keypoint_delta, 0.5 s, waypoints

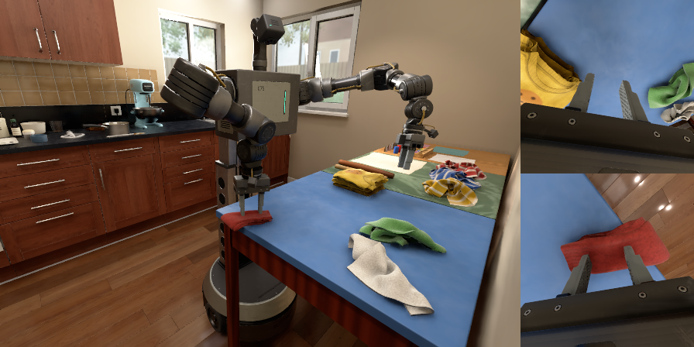R -22 385 731, 0 100 -1, -96 0 -27, 50. L 553 265 886, -11 99 -13, -14 -14 -98, 39. Base. Camera 1266, 1 33 94, 100 -2 0

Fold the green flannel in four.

R559449487507501479493500525 L500500500 B500500500
